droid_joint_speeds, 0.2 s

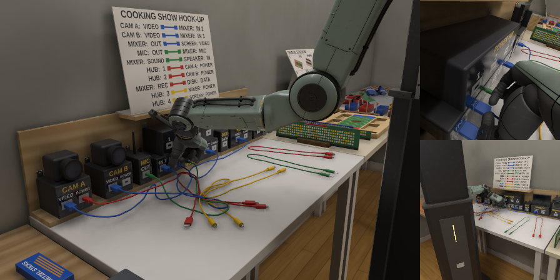R joints 50 13 72 -42 -68 109, 352 -516 46, 24 -32 -92, -77 -64 2, 8, tips 23 37 128, 24 73 131, 8 54 76, -13 52 68. Torso joints 812. Base. Camera 623 500 426, -33 -90 -27, -94 35 -1

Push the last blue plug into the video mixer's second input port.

[-0.02, -0.13, 0.32, 0.05, -0.15, -0.12, 0.87, -0.001, -0.009, 0.000, -0.002, 0.024, 0.000, 0.000, -0.001, 0.026, 0.000, -0.013, 0.025, 0.000, 0.000, 0.000, 0.00]
